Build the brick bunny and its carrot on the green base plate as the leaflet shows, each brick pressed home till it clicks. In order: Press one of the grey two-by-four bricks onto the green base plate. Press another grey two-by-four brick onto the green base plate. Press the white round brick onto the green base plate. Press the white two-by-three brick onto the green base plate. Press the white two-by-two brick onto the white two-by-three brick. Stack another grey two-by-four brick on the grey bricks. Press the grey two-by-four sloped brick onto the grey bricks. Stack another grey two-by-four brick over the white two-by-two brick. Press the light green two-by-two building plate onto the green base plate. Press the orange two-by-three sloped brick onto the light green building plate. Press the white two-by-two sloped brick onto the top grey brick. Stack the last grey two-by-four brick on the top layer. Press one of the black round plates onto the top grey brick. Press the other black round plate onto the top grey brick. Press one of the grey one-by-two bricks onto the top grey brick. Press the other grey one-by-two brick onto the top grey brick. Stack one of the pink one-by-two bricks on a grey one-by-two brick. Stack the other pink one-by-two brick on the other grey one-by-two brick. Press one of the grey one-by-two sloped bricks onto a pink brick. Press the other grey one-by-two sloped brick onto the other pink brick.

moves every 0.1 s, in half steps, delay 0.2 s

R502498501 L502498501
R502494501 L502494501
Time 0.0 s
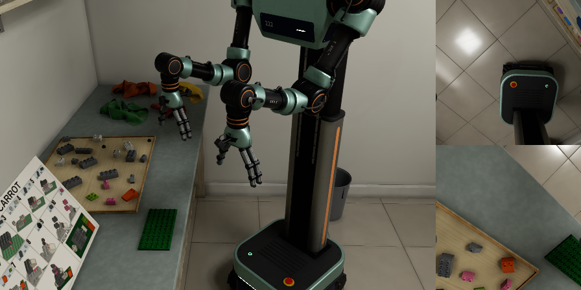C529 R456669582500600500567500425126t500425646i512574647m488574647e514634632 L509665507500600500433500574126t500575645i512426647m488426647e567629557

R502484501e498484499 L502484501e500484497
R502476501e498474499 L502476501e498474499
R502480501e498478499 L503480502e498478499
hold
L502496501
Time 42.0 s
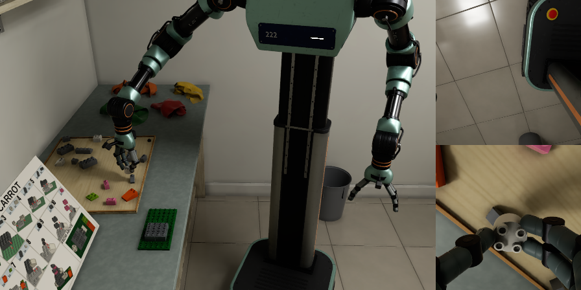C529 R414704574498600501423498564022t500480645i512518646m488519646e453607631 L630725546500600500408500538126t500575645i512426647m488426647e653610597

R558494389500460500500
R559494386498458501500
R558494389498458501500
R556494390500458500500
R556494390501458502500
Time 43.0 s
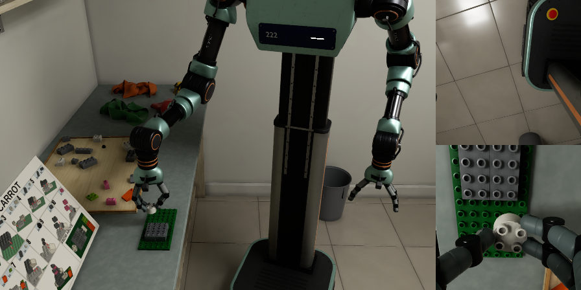C529 R445701510497600500401497488022t500480645i512518646m488519646e482631579 L630725546500600500408500538126t500575645i512426647m488426647e653610597

hold
hold
hold
hold
hold
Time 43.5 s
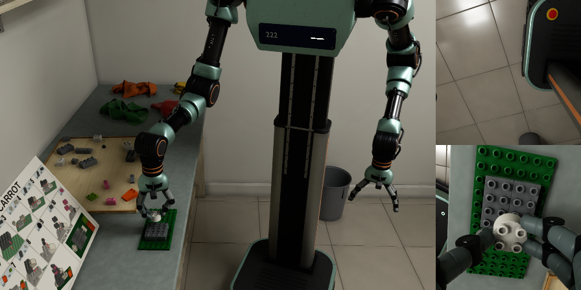C529 R447701505497600499402497481022t500480645i512518646m488519646e483631576 L630725546500600500408500538126t500575645i512426647m488426647e653610597

R499498503
hold
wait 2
B504502500
B516506500
R500500500 B529510501
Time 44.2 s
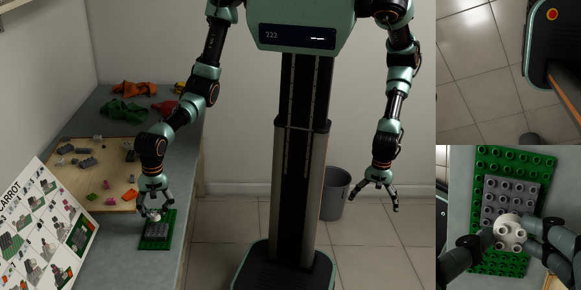C529 R447701505497600499402497482022t500480645i512518646m488519646e483631576 L630725546500600500408500538126t500575645i512426647m488426647e653610597

B534512501
B529511501
B516506501
hold
hold
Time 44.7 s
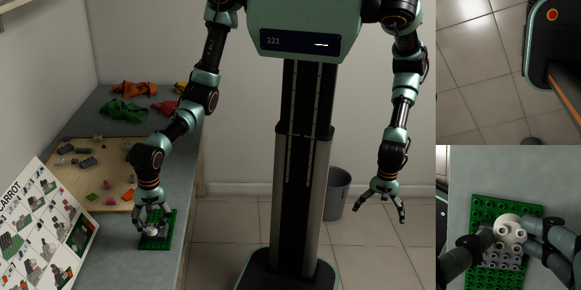C529 R446702488497600500402497481022t500480645i512518646m488519646e483631562 L630725529500600501408500538126t500575645i512426647m488426647e652610582

hold
hold
hold
hold
hold
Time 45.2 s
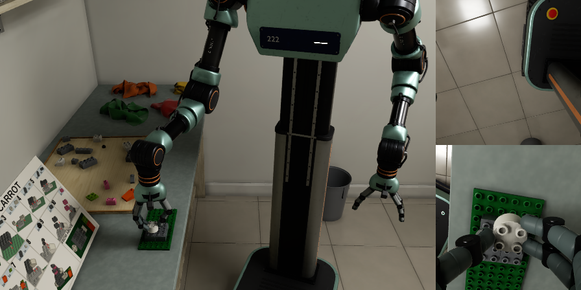C529 R447701491497600499402497481022t500480645i512518646m488519646e483631561 L630725532500600500407500538126t500575645i512426647m488426647e652610582

hold
hold
R501508506 L500498504
R500520504
R501522502
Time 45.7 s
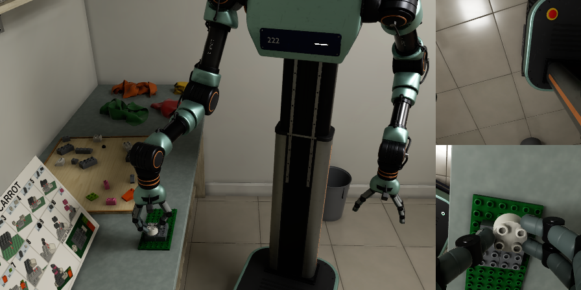C529 R447701490497600499402497481022t500480645i512518646m488519646e483631561 L630725531500600500407500538126t500575645i512426647m488426647e652610582

R502516504
R502508504
R502502504
hold
hold
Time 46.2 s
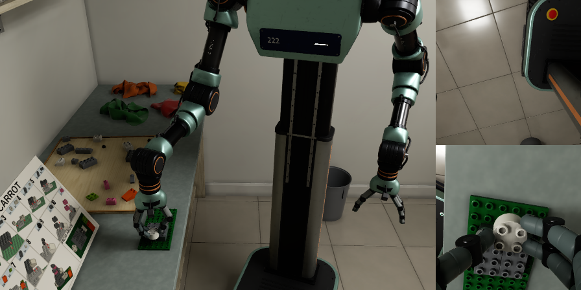C529 R447706491497600499402497481022t500480645i512518646m488519646e483631561 L630725531500600500407500538126t500575645i512426647m488426647e652610582

hold
hold
R500498500
R500498500
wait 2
R500508496503498501500
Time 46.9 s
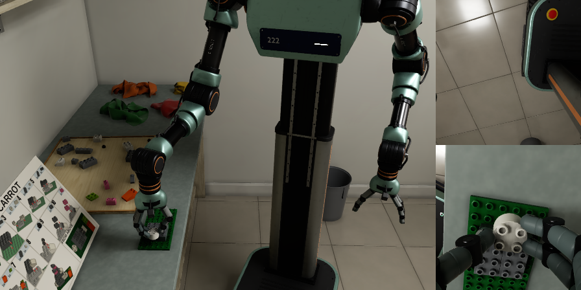C529 R447706491497600499402497481022t500480645i512518646m488519646e483631561 L630725531500600500407500538126t500575645i512426647m488426647e652610582

R501518493504496500500
R501524497504496500500
R501526502
R500522504
R499514503
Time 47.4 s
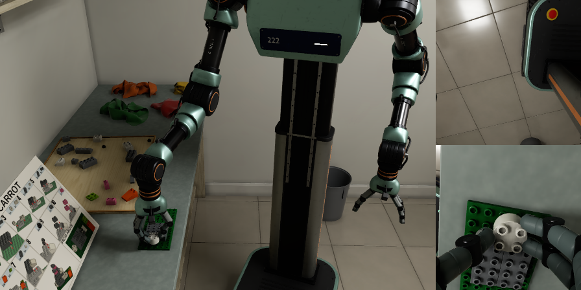C529 R447710490497600502402498479022t500480645i512518646m488519646e483629557 L630725531500600500407500538126t500575645i512426647m488426647e652610582

hold
hold
R501508502
R501514502
R502518504t500523490i500483494m500481493
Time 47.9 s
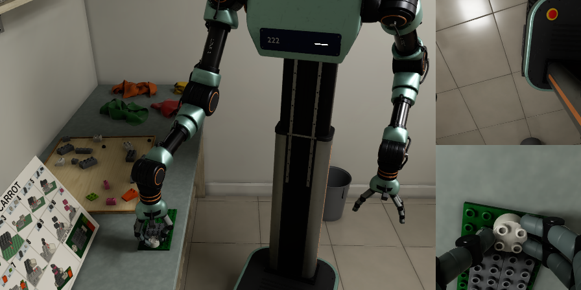C529 R447714490497600502402497479022t500480645i512518646m488519646e483629555 L630725531500600500407500538126t500575645i512426647m488426647e652610582

R502522504t500525488i500481492m500479491
Rm500479492
Ri500480492
R502512504
R501506502
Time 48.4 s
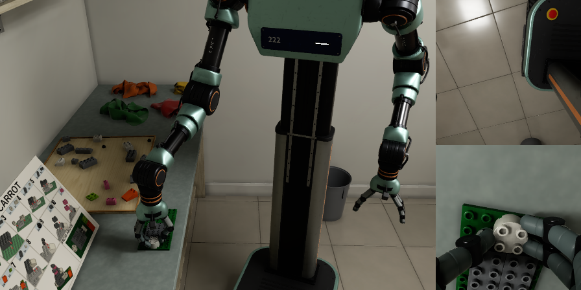C529 R447715490496600501402497479022t500480644i512518646m488519646e483629555 L630725531500600500407500538126t500575645i512426647m488426647e652610582

R501502502
R501498502
hold
hold
Rt500519493i500485495m500484495
